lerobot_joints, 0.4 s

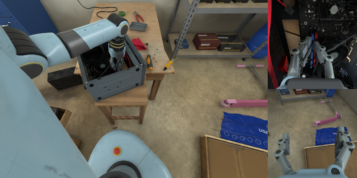R joints -3 13 95 36 -29 138, 526 -268 615, 83 21 -52, 36 -91 21, 104. L joints 6 21 82 17 -91 -115, 354 406 508, -15 6 -99, -91 38 16, 6. Torso joints 323. Camera 127 47 980, 36 36 -86, 70 -71 0
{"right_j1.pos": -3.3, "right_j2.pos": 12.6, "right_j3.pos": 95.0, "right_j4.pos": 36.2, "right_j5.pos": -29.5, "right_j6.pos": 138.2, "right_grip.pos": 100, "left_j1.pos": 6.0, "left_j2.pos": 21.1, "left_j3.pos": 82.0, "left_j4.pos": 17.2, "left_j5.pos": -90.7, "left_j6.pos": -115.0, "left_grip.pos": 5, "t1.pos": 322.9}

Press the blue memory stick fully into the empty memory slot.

{"right_j1.pos": -3.3, "right_j2.pos": 12.6, "right_j3.pos": 95.0, "right_j4.pos": 36.2, "right_j5.pos": -29.5, "right_j6.pos": 138.2, "right_grip.pos": 100, "left_j1.pos": 6.4, "left_j2.pos": 21.4, "left_j3.pos": 82.0, "left_j4.pos": 18.6, "left_j5.pos": -91.8, "left_j6.pos": -114.6, "left_grip.pos": 3, "t1.pos": 322.9}
